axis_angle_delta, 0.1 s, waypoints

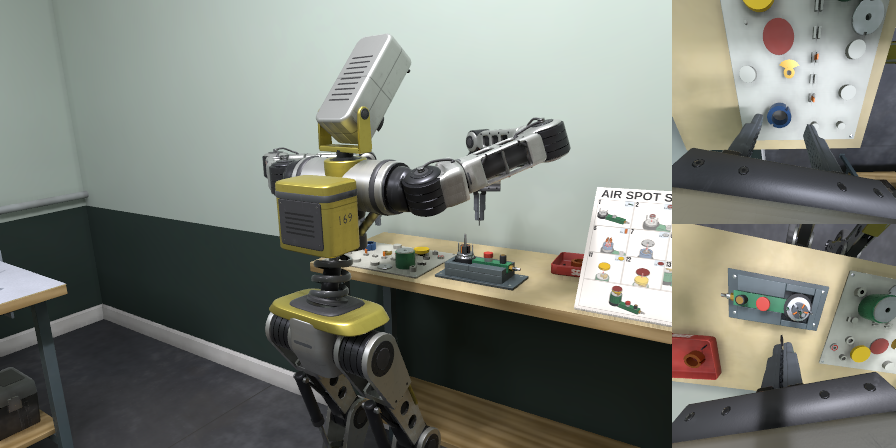R 430 -141 160, 0 1 -100, -44 90 1, 2. L 427 253 91, 0 -1 -100, -98 18 0, 58. Base. Camera -975 -908 536, 71 67 -23, 67 -74 -6

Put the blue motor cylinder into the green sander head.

right position: 6.7 -8.6 -2.9; rotation: -0.02 -0.01 1.00 27.6; gripper: 0.4
left position: 0.7 1.6 -4.4; rotation: 0.14 0.01 0.99 3.0
base: 0.0 0.0 0.0
